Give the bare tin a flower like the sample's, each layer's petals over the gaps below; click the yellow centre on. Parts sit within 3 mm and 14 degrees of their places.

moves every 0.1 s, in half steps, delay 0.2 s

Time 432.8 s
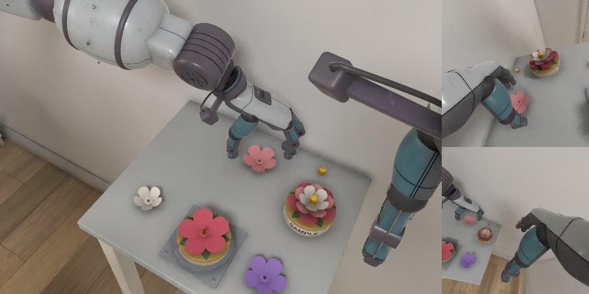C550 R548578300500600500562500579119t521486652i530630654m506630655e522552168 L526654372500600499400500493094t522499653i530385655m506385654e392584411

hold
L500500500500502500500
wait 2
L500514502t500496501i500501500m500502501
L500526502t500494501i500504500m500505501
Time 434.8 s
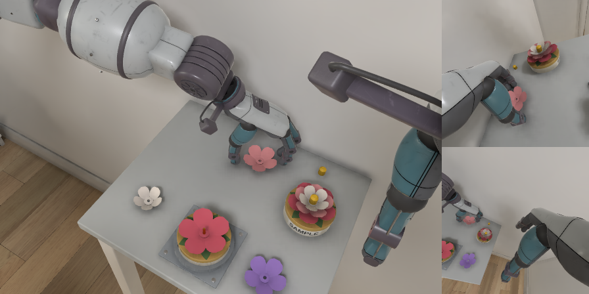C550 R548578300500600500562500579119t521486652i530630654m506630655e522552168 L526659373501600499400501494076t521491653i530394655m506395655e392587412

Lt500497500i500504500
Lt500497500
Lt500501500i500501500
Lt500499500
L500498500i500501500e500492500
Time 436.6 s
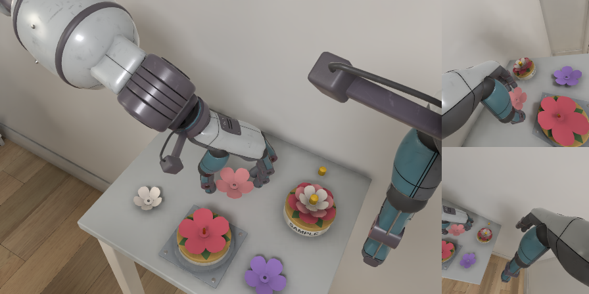C550 R548578300500600500562500579119t521486652i530630654m506630655e522552168 L508644344502600499403501475067t521487653i530399655m506400655e392574410

L462488438500488500500i500501500
L469494449500490502500
L477500463500494502500m500501500
L487504473500496502500
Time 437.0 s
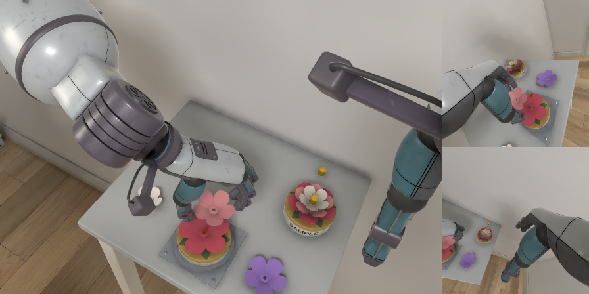C550 R548578300500600500562500579119t521486652i530630654m506630655e522552168 L499641329502600500406502466067t521487653i530400655m506400655e397571407

L492506487t500498500
L497506494
L498506498
hold
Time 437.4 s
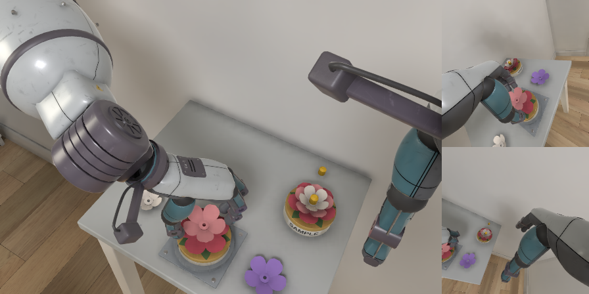C550 R548578300500600500562500579119t521486652i530630654m506630655e522552168 L497642325501600500407501464067t521487653i530400655m506400655e400571406

hold
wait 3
L502502502
L502504504
L502504502
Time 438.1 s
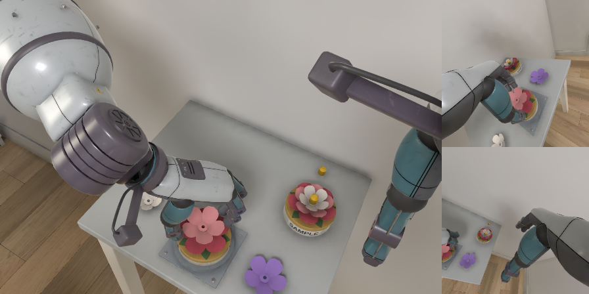C550 R548578300500600500562500579119t521486652i530630654m506630655e522552168 L497642325501600500407501464067t521487653i530400655m506400655e400571406

L502504502e500498500
L500506500e500498500
L500508500
L500510500
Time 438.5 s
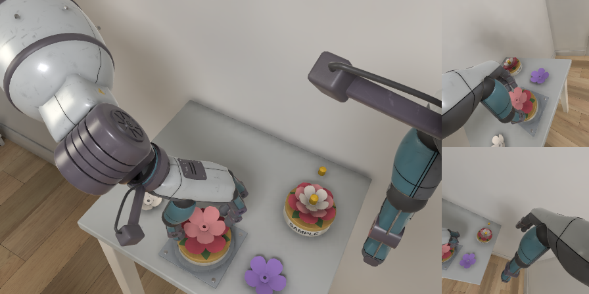C550 R548578300500600500562500579119t521486652i530630654m506630655e522552168 L497644325501600500407501464066t521487653i530400655m506400655e400572406

L500516500500498500500
L500518500
L500516500
L500510500
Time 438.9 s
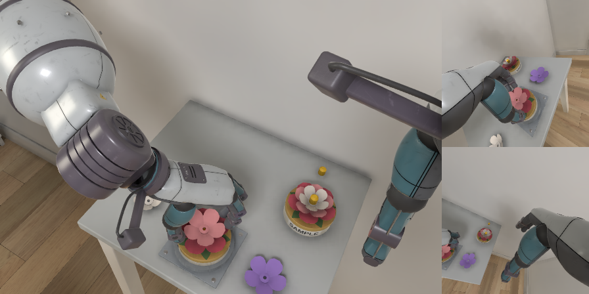C550 R548578300500600500562500579119t521486652i530630654m506630655e522552168 L497646325501600500407501463066t521487653i530400655m506400655e401574406

hold
L500502500
hold
hold
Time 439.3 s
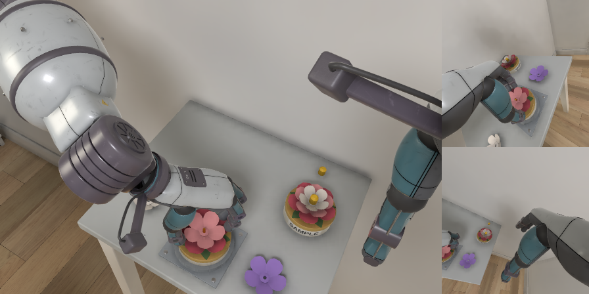C550 R548578300500600500562500579119t521486652i530630654m506630655e522552168 L497648325501600500407501463066t521487653i530400655m506400655e401574406

hold
Lt500499500
Lt500501500i500501500
Li500499500m500499500
Lt500501500
Lt500501500i500498500m500498500
Lt500502500i500498500m500498500
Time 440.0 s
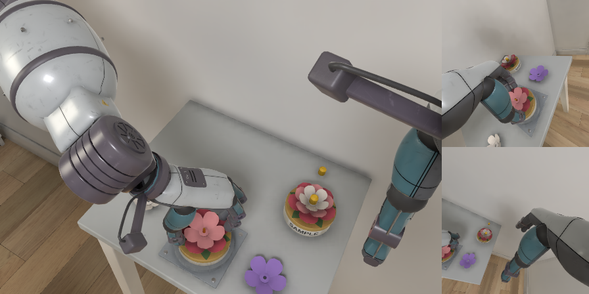C550 R548578300500600500562500579119t521486652i530630654m506630655e522552168 L497648325501600500407501463068t521488653i530399655m506400655e401575406

Lt500505500i500494500m500494500
Li500494500m500493500
Lt500502500
hold
